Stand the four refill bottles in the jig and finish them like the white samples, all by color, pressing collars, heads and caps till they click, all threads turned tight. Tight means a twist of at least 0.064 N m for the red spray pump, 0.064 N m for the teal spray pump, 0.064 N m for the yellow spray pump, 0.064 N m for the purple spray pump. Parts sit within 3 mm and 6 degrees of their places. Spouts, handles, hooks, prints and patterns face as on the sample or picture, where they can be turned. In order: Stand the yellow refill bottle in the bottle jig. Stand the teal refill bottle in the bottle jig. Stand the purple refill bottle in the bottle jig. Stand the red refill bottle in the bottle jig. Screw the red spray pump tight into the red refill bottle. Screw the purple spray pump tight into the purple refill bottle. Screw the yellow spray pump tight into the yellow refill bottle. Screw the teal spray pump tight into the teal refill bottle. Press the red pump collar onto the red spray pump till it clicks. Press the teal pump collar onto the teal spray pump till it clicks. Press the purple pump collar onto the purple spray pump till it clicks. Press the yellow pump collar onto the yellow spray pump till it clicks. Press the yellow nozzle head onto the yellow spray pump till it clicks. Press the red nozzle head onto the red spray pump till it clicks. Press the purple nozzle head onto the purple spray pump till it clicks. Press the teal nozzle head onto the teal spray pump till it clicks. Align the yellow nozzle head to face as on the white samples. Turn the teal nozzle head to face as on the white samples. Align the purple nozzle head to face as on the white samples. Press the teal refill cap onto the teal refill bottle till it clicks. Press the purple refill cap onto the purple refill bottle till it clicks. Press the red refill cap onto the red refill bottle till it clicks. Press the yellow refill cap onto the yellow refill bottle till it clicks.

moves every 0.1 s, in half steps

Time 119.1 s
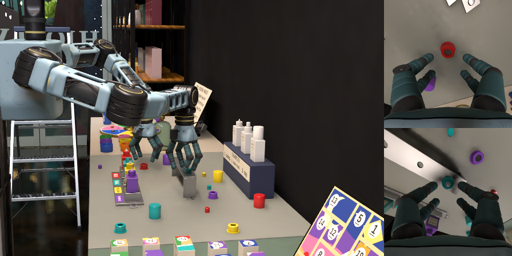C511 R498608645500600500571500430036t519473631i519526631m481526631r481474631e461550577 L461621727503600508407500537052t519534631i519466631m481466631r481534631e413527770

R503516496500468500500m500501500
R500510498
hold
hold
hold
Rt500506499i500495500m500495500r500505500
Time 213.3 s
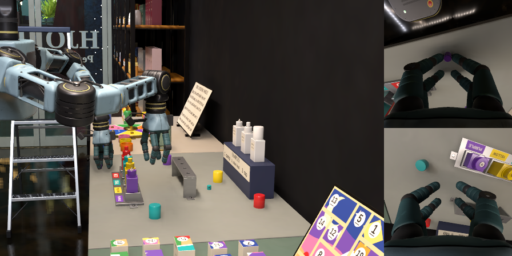C511 R477594619500600500457500590028t518478631i519522631m481522631r481478631e433546556 L423627720508600500505500600013t519514631i519485631m481485631r481513631e378537775

Lt500496500i500504500m500504500r500496500
Lt500501500i500499500m500504500r500496500
Lm500504500r500496500
Lm500504500r500496500
Lm500504500r500495500
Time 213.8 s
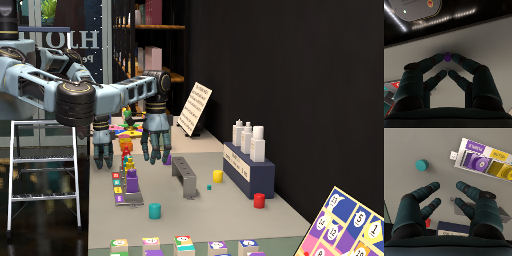C511 R477594619500600500457500590028t518478631i519522631m481522631r481478631e433546556 L423627720508600500505500600014t519514631i519484631m481491631r481507631e378537775

Lm500504500
Lm500504500
Lt500498499i500504499m500503499r500496498
Lt500499500i500501500m500501500r500498500
L498500500500502500500t500496501i500504501m500503500
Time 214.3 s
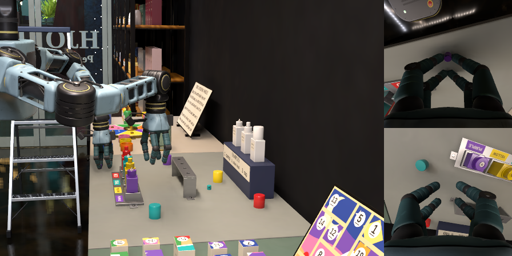C511 R477594619500600500457500590028t518478631i519522631m481522631r481478631e433546556 L423627720508600500505500600012t519514631i519485631m481492631r481506632e378537775

Lt500498500i500504499m500505498r500495498
Lt500494497i500512495m500513494r500487493
Lt500489494i500519490m500520489r500480488
Lt500488494i500519490m500521488r500479488
Lt500488494i500519491r500479488
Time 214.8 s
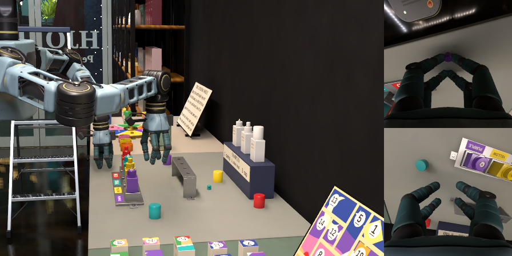C511 R477594619500600500457500590028t518478631i519522631m481522631r481478631e433546556 L423627720508600500506500600008t519512630i519488630m481494631r481504631e378537775

Lt500488495
L498490498500502500500
L499468494500504500500
L499442484498508500500
L501420462498512500500
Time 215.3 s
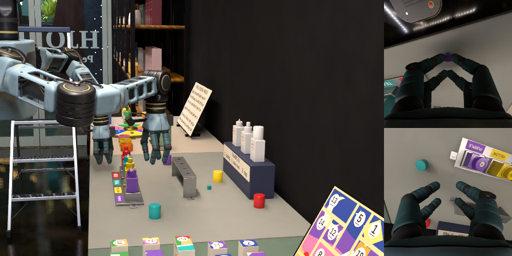C511 R477594619500600500457500590028t518478631i519522631m481522631r481478631e433546556 L423623719508600499508500600008t519512630i519488630m481494631r481504631e377536775

L501414437498514500500
L503422413498516500500e565472475
L503436395498518502500
L502452385498518502500
L503462381498518502500
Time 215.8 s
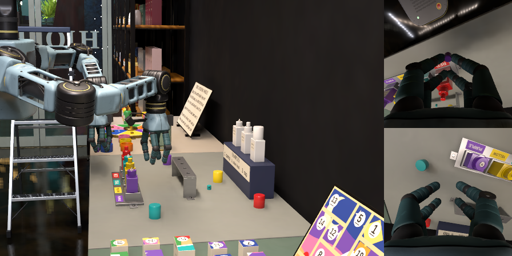C511 R477594619500600500457500590028t518478631i519522631m481522631r481478631e433546557 L424606698507600497522502598008t519512630i519488630m481494631r481504631e390531770

L502468378498518500500
L502470376498518500500e599490410
L502470376498518500500
L502472376498516500500
L502472376498516500500
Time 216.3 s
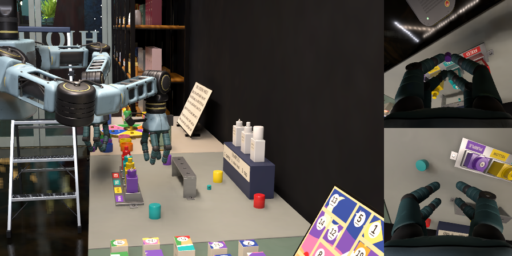C511 R477594618500600500457500590028t518478631i519522631m481522631r481478631e433546556 L425600671507600496534502594008t519512630i519488630m481494631r481504631e412529750

L502472376498518500500
L502474376498518500500
L501478384498516500500
L499488402498514500500
L501494429498510500500
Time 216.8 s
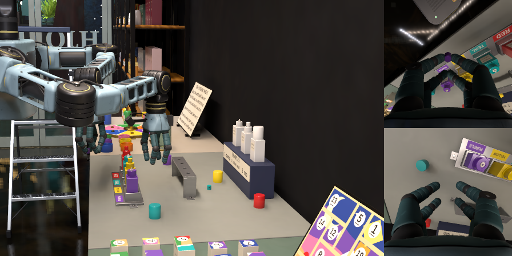C511 R477594618500600500457500590028t518478631i519522631m481522631r481478631e433546556 L426595646506600495546501589008t519512630i519488630m481494631r481504631e423529726

L499498461
L499500486
hold
hold
hold
hold
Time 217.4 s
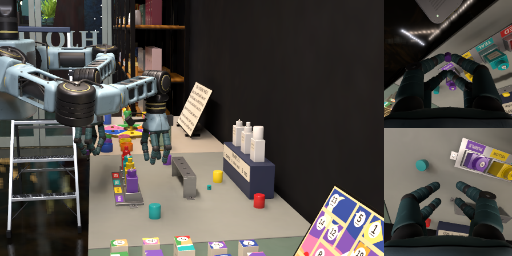C511 R477594618500600500457500590028t518478631i519522631m481522631r481478631e433546556 L426595642506600495547502588008t519512630i519488630m481494631r481504631e424529721

hold
L499498504
L499500506
hold
hold
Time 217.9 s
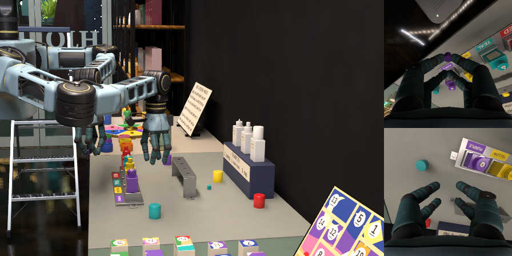C511 R477594618500600500457500590028t518478631i519522631m481522631r481478631e433546556 L426595643506600494547502588008t519512630i519488630m481494631r481504631e424529721

hold
B501499500
B508495500
B520488500
B532481500
B540475501
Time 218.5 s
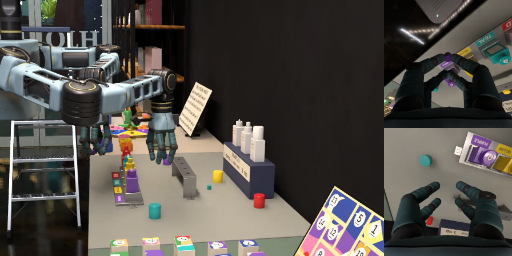C511 R484593616501600500457501590028t518478631i519522631m481522631r481478631e441546554 L433595640506600494547502588008t519512630i519488630m481494631r481504631e432530718

B545472501
B546472501
B543474500
B535479500
L489496504 B525485500
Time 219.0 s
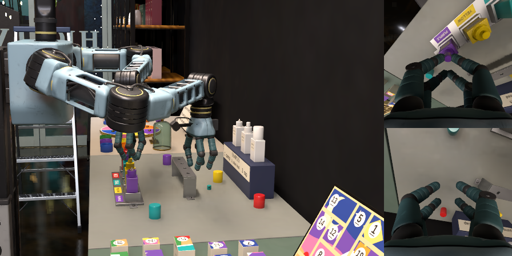C511 R511595605500600500456500590028t518478631i519522631m481522631r481478631e466546544 L460596630505600495547502588008t519512630i519488630m481494631r481504631e457529709

B513492500
hold
hold
hold
hold
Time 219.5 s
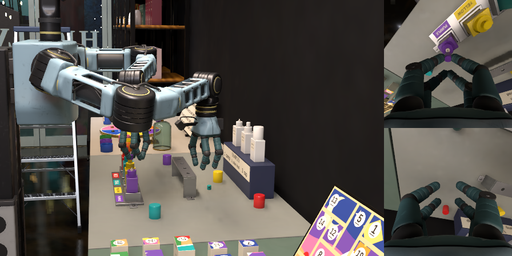C511 R513594605500600500456500590028t518478631i519522631m481522631r481478631e469546542 L462595629506600494547502588008t519512630i519488630m481494631r481504631e460529708

hold
hold
hold
hold
hold
